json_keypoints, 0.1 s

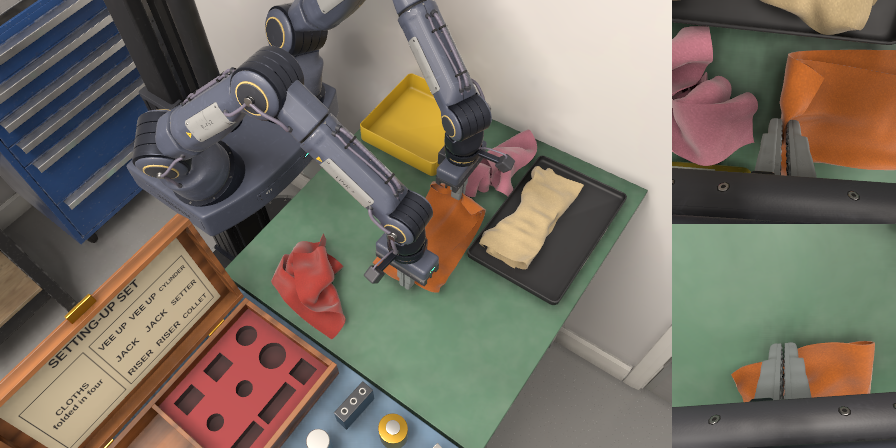R 561 -90 29, 0 -1 -100, -100 2 0, 2. L 534 135 53, 0 0 -100, 1 -100 0, 4. Camera 889 -548 1091, -41 38 -83, 78 62 -10
{"right": {"points": [561.1, -89.3, 149.2, 571.6, -90.1, 29.2, 550.0, -89.7, 29.2]}, "left": {"points": [534.4, 134.7, 172.6, 534.4, 123.0, 52.6, 534.2, 147.4, 52.7]}}

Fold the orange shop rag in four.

{"right": {"points": [568.6, -83.0, 149.4, 578.2, -83.4, 29.4, 558.2, -84.1, 29.5]}, "left": {"points": [534.5, 134.4, 172.4, 534.4, 125.1, 52.4, 534.3, 145.1, 52.5]}}
